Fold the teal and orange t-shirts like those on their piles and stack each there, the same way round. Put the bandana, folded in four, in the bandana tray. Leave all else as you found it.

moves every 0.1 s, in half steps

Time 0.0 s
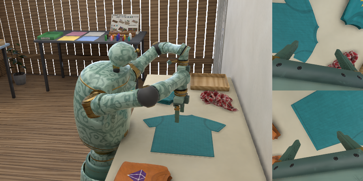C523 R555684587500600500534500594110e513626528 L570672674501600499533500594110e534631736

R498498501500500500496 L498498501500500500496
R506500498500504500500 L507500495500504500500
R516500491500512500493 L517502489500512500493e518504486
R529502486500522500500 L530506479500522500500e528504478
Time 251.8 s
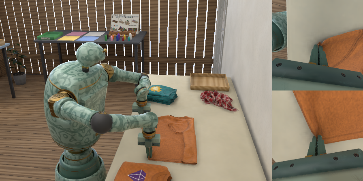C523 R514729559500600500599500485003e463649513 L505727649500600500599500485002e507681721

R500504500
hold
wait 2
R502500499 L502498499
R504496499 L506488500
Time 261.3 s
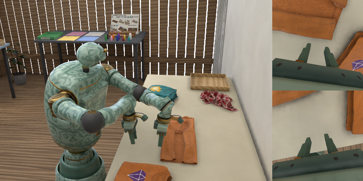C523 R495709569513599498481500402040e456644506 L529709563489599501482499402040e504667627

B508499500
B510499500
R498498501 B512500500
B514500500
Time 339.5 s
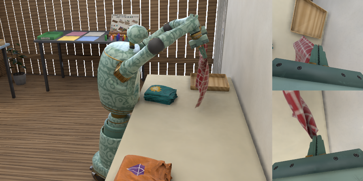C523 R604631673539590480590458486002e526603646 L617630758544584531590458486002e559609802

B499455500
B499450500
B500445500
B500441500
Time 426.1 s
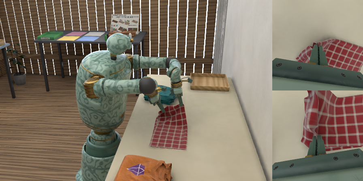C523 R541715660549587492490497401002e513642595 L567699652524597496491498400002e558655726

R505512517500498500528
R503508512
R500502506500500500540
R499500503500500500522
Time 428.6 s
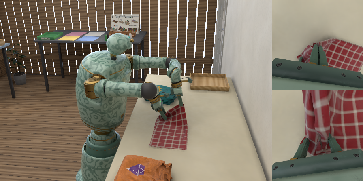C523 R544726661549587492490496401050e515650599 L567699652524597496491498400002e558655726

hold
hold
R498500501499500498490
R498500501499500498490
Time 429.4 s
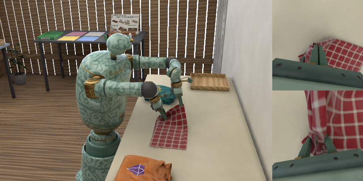C523 R544726661549587492490496401037e515649599 L567699652524597496491498400002e558655726

R498500501500500500490
R498500501500500500490
R498498501500500500497
hold
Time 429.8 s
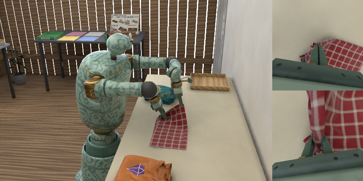C523 R544726661549587492490496401024e515649599 L567699652524597496491498400002e558655726

hold
R500500500
R500500500500500500490
hold
R498498501500500500497
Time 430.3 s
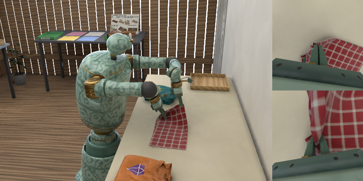C523 R544726661549587492490496401014e515649599 L567699652524597496491498400002e558655726

hold
R500498500500500500494
R500500500500500500494
hold
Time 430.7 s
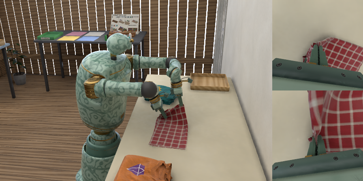C523 R544726661549587492490496401003e515649599 L567699652524597496491498400002e558655726

hold
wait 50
R497492499
R494486496501500502500 L499498498501498502500
R493478492501498504500 L499498498500498506500
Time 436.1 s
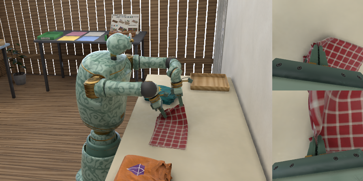C523 R543724660549587492491497401003e515648598 L567699652522597496492498400002e558655726

R490474491500498504500 L499498496500500506500
R491474493500500506500 L499498496500500506500
R491474493 L499498496500500506500
R492472490502500506500 L499500496501500508500
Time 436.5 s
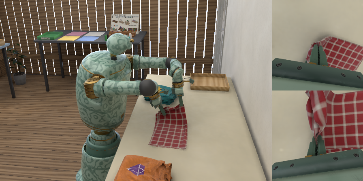C523 R542718658545589493491497400003e513644595 L567699651517598497492498400002e558654725

R490472491500500506500 L499500496501500508500
R490472491500500506500 L499498498500500506500
R491474493 L499498498502500506500
R493480492501500504500 L499498498502500506500
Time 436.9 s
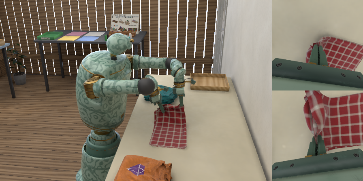C523 R540713656542591494492497400003e511641591 L567699650512599498492499400002e558654724

R495486493
R497492499499500503500 L499500498
hold
R498498501500500500500
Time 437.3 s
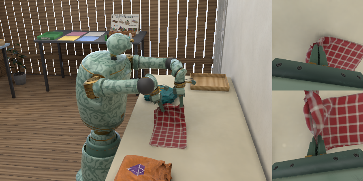C523 R540711656541591494492497400003e511640591 L567699650511599498492499400002e558654723

hold
hold
R499502503501500502500 L500506500499500503500
R499506503502502506500 L500516500500500506500
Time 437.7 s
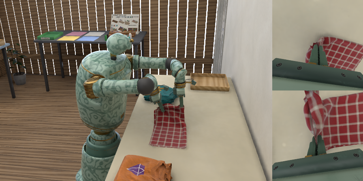C523 R539712656540592494491498400003e511640590 L567700650510600498492499400002e558655723

R496510501502502510500 L500526500501502508500
R494512502503502512500 L499530498501502508500
R494512502503502512500 L501532497501502508500
R496512501503502512500 L501534497502502510500
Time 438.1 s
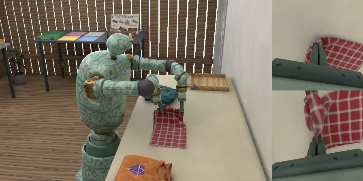C523 R539714656531595495490498401003e511643590 L568707650503600499490500400002e557659722

R496510501502500510500 L501526497
R496506501502500506500 L499518498501500504500
hold
L498502501501500502500
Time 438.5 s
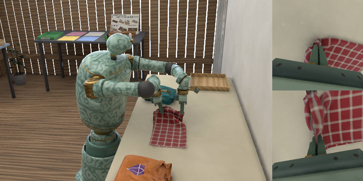C523 R538716656528596496490499401003e511645590 L568710649500600500490500400002e557662721

hold
hold
hold
B503493500
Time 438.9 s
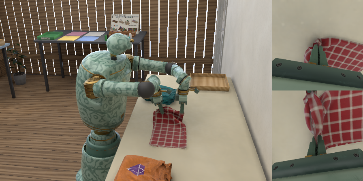C523 R538716656528596496490499401003e511645590 L568710649499600500490500400002e557662721

B507480500
B511467500
B514456500
B517449500
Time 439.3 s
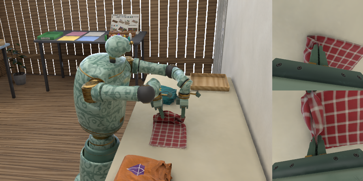C523 R538716640528596496490499401003e511644576 L567710633499600500490500400002e557662707

B518446501
B517446501
B515452500
B513460500
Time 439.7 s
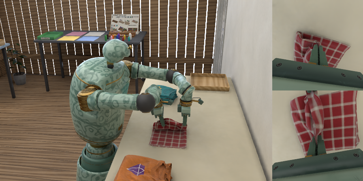C523 R537716616528596497490499401003e510645552 L567710609499600501490501400002e556662683

B509473500
L500498504 B505486500
R500498504498500501500
R500498504
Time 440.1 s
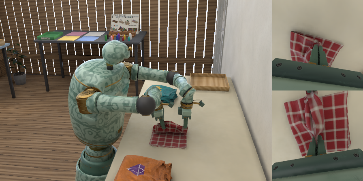C523 R537716611528596496490499401003e510644544 L567710604499600500491500400002e556662675

hold
hold
hold
hold
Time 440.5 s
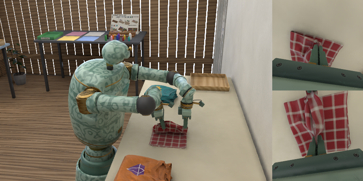C523 R537716611527596496490499401003e510644544 L567710604499600500491500400002e556662675

R497502497504500500500 L498502494504500500500
R495506493510500503500 L497508488508500499500
R495508487514500503500 L496512480514502499500
R493510488519500503500 L495514476516502498500
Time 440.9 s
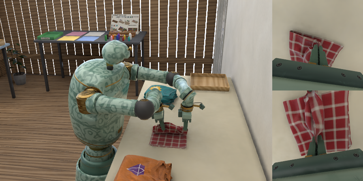C523 R536717610526597504490506401003e508647540 L566712601499600508490508401002e555662670

R492510486520500503500 L495516476517502500500
R493512488520500503500 L496516478519502499500
R495512487519502503500 L496516478518502497500
R495510487519502503500 L496516480516502498500
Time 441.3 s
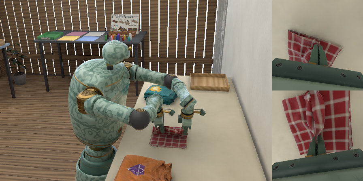C523 R535720607523596517489521403003e503654530 L566716596500598522489522403002e550661657

R494508490516500502500 L494516481514500499500
R494508491513500499500 L494514481512500497500
R496510491510500498500 L497514482509500496500
R496510489510500498500 L498514484509500496500
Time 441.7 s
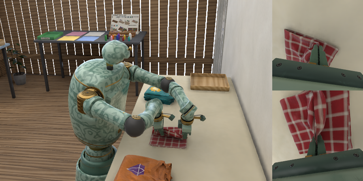C523 R535722604523594526489530405003e498659523 L565720592501595530489530405002e545662646

R496508491512500497500 L496514484510500498500
R496508491510500498500 L496512484510502498500
R497506493508500499500 L497510488507502497500
R499504496506500500500 L498506494506500498500
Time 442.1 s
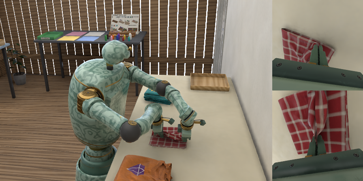C523 R534724602524591533489536407003e493663519 L564723589502593537489537408002e538664637

hold
hold
hold
hold
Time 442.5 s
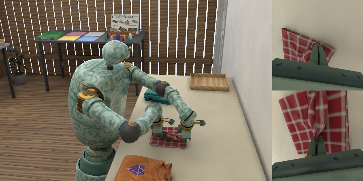C523 R534724602524591534489537408003e492664518 L564723589502593537489537408002e537664636

R497498499499500498513 L499498498500500500514
R498496501499500498521 L501498497500500500522
L501498502
R500498504 L500498504
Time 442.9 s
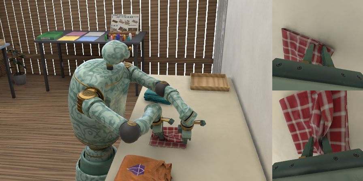C523 R534724602525591533489537408024e492664518 L565723589502593537489537408024e536664635

R500498506 L500496506
R500496504
hold
hold
hold
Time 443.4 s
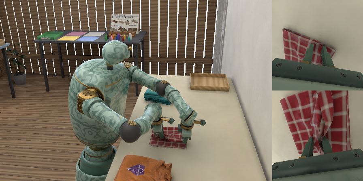C523 R534723603525591533489537408024e493664519 L565722590502593537489537408024e537664636

hold
hold
L497498499
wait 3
R499502496492500501500 L499500496492500501500
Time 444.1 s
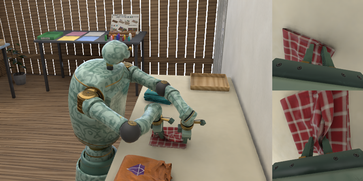C523 R534723603525591533489537408024e493664519 L565722589502593537489537408024e537664636

R497504488482498503497 L496502489484500502497
R499504481476500505497 L496504484477500503497
R496504474476500505500 L494504479475500503500
R493504466482500503500 L493502477482500503500
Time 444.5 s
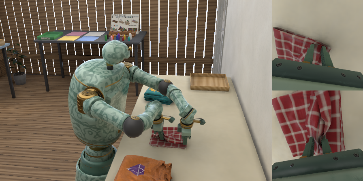C523 R534725599522596519489522403021e497659522 L564723586500597523489523403021e542665642

R491502462488500503500 L495500476488500503500
R490500459492500501500 L494500474492500501500
R492500458492500501500 L495500476492500501500
R493500460492500501500 L496500478492500501500
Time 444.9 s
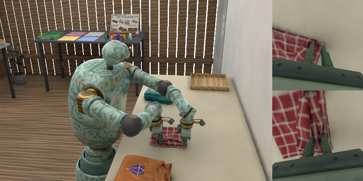C523 R532725590521597512489515402021e494656518 L563723581499599516488516402021e541665641

R491500462492500501500 L495498483494500500500
R491498467492500501500 L496498484494500500500
R493492473492500501503 L499494487492500501503
R496476478492500501500 L499480492490500502500
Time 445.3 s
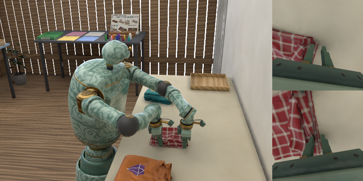C523 R531725583520598507489509401024e490653515 L562723577498599511488511401024e540665640

R495460483490500502500e498458501 L500464496489500500500
R496452491490500502500 L500456500490500502500
R499452503492500501505 L502454506492500501505
R501456519494500502500 L506456519494500500500
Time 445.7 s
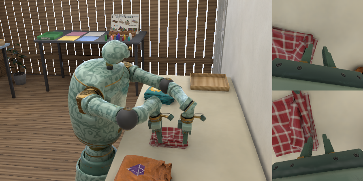C523 R530715581520598500489503401029e491645516 L563714577498600504488503401029e544662645

R503458533494500502500 L508460531494500502500
R503466535 L512466534
R501478530496500501500 L509476527
R500488515 L503488514500500500500
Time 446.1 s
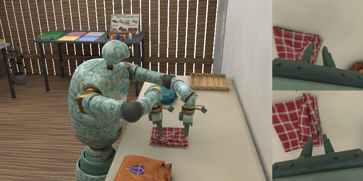C523 R531708587519598497489499401029e496640523 L565707583497600501488500401029e549659653

R500496506
hold
hold
hold
hold
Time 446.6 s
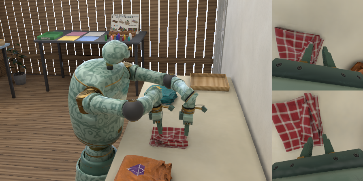C523 R531708588518598497489499401029e496640523 L565707584497600501488500401029e549659653

R497500525 L499500524
R497500551501500502503 L501500551500500500503
R496502575502500506500 L505502578
R496504586500500506500 L506504590
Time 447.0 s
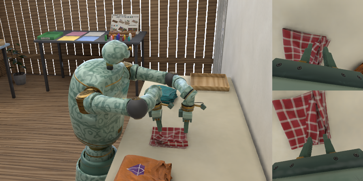C523 R531708598516599498489499401032e502640531 L565707593498600500488500401032e553660664

R494508588500498506500 L502508592501498502500
R495510584502498506500 L502510585
R496514575502500506500 L503514577
R495518569502500506500 L503516572501500502500
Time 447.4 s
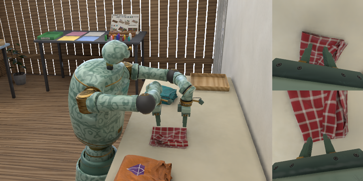C523 R530711616512599498489499401032e511643547 L566709611497600500489500401032e556662683

R497528562502498506500 L501528566
R498538555 L500540558501498502500
R499542539 L499542541
R498536527 L500536526
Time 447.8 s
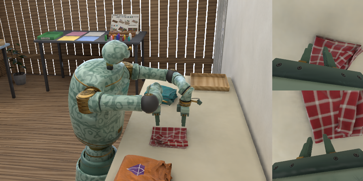C523 R529718627509600498490499401032e515649558 L567717623497600500490500401032e556667695

R498520512 L501520513
R499506503 L500506504
hold
hold
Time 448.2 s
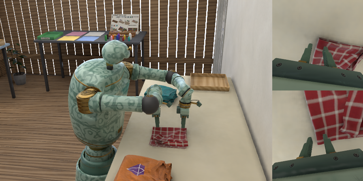C523 R529721629509600499490500400032e515651559 L567720625496600500490500401032e555669696

R497504499 L499502496
R499508498498500501500 L498506494498500501500
R499514498496500501500 L498512494496500501500
R497516499496500501500 L499516496496500500500
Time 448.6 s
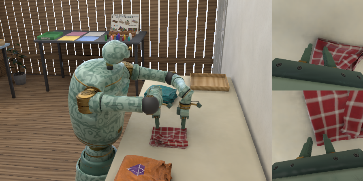C523 R529724629508600497490498401032e515652560 L567722624496600499490498401032e555670696

R497518499 L499518496
R499518498 L497516499
R500514500 L497512499
R500508500 L498510501
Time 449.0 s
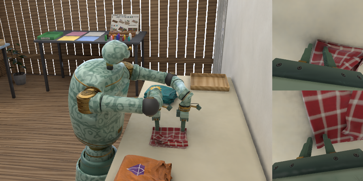C523 R529727628508600497490498401032e515654561 L566725624496600498490498401032e554673696

R500504500
hold
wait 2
R498500501497500499500 L500500500
R498502501 L500504500
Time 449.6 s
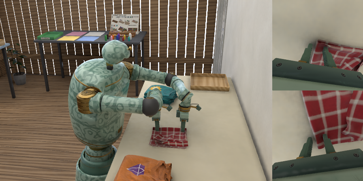C523 R529728628508600496490497401032e515654561 L566726624496600498490498401032e554673696

R500504500 L500506500
R499504498 L500506500
R499504498 L500506500
L498504501
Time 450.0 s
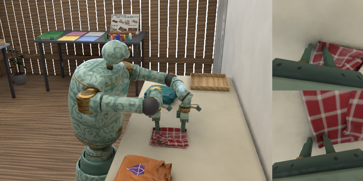C523 R529728628509600496490497401032e515654561 L567727624496600498490497401032e554674696

R498504501 L498504501
L498506501
R500506500
hold
hold
R499504498 L498506501
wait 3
R500504500500500500497 L498506501501500502497
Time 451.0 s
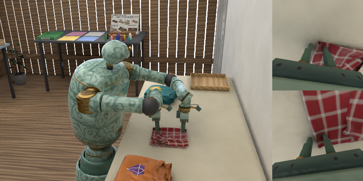C523 R529728628509600496490496401032e515654561 L567727624497600497490497401032e554674696

R499504498498500501500
R499506496496500501494 L497508499500500500495
R499504496 L497506499498500501500
R499504496498500501496 L497506499499500503497
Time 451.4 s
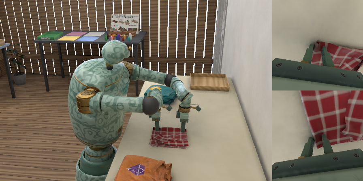C523 R529728628508599494490494401026e516654562 L567727623497600496490496401025e554675696

R499506496496500501500 L499506496
R499506496496500500497 L499508496500500500497
L497506497
R499504496500500500496 L497506499500500500496
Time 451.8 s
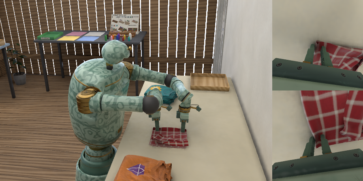C523 R529728627508599491490492401019e516653563 L566727623496600495490495401019e554675696

R498504494 L499506496
R500506494500500500496 L499506496501500502496
L499506496
R500504494 L499506496
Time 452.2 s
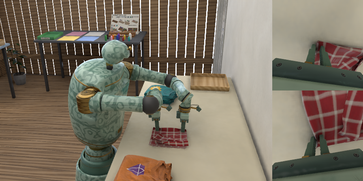C523 R528728627508599491490492401013e516653563 L566727622496600495490495401014e554675695

hold
hold
hold
R499506498500502500493 L497506499500500500493
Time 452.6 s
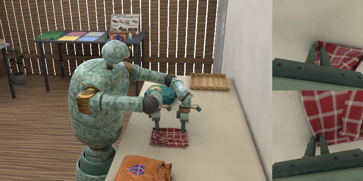C523 R528728626508599491490492401013e516653562 L566727622496600495490495401014e554675695

R499504496500502500493 L499506498500500500493
L499506498500500500494
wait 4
R499506498
hold
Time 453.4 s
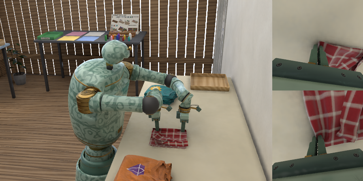C523 R528728626508599491489492401004e516653562 L566727621496600495490495401004e554675695

hold
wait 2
R499498496503498501500 L499498498504502500500
R499492496507498501500 L499492496506502500500
R499482496511500500500 L498482494506500500500
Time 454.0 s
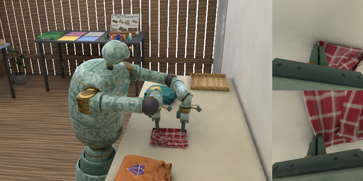C523 R528727625507600495490495401003e515653560 L566726621496600498489498401003e554674694

R499474496510500498500 L499472496508500499500
R498472494506500498495 L499470496
R498472494502500499500 L498472494
R497472493 L497472493
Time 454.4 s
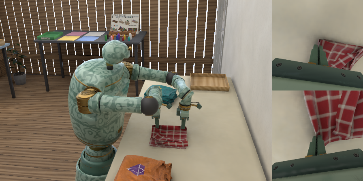C523 R528721624509600499490499400002e514651555 L566720620496600501489501401003e555669691

R497474493 L498472490
R497480493 L499478492
R498486494 L498486494
R499492498 L499494498
